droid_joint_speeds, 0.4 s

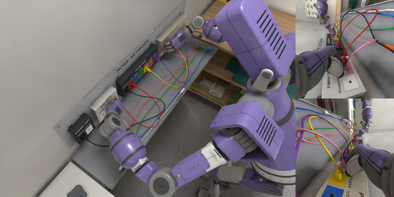R joints 67 47 -29 81 99 -60 -114, 624 -235 122, 74 17 -66, -21 98 2, 0, tips 21 44 120, 16 64 125, 6 45 62, -10 43 56. L joints 63 51 -27 87 94 -53 -104, 618 267 123, 75 -5 -66, 5 100 -2, 0, tips 19 -41 122, 16 -62 126, 7 -45 63, -10 -44 55. Torso joints 411. Base. Camera 98 631 1077, 35 -45 -82, -81 -58 -3

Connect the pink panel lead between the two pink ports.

[-0.07, 0.05, 0.02, 0.13, -0.01, 0.04, 0.06, 1.00, 0.000, 0.000, 0.000, 0.000, 0.000, 0.000, 0.000, 0.000, 0.000, 0.000, 0.000, 0.000, -0.01, 0.01, 0.01, 0.01, 0.00, 0.00, 0.00, 1.00, 0.000, 0.000, 0.000, 0.000, 0.000, 0.000, 0.000, 0.000, 0.000, 0.000, 0.000, 0.000, 0.000, 0.000, 0.000, 0.002]
